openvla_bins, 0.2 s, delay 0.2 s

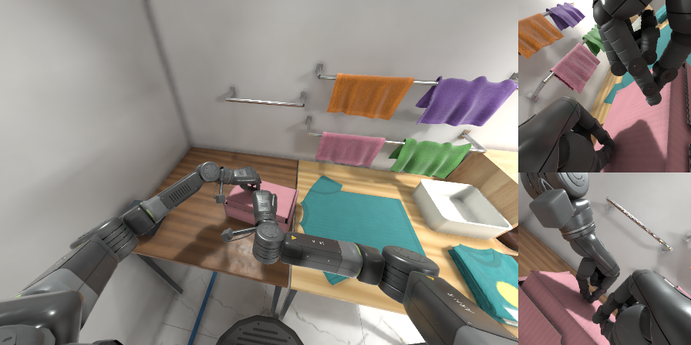R -1 113 642, -2 24 97, -3 -97 24, 0, tips 9 46 120, 21 47 124, 6 44 68, -10 42 61, -22 40 55. L -11 69 735, 33 52 79, -90 42 10, 0, tips 11 -43 122, 18 -51 125, 6 -44 67, -10 -42 59, -21 -40 54. Base. Head 8 42. Camera 1426, 0 -73 -68

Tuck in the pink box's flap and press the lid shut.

130 128 131 123 128 128 0 128 128 128 128 128 128 128 128 128 128 128 128 128 128 128 128 129 129 128 128 128 0 127 133 129 128 123 130 128 129 127 128 128 127 128 128 128 128 128 128 128 128
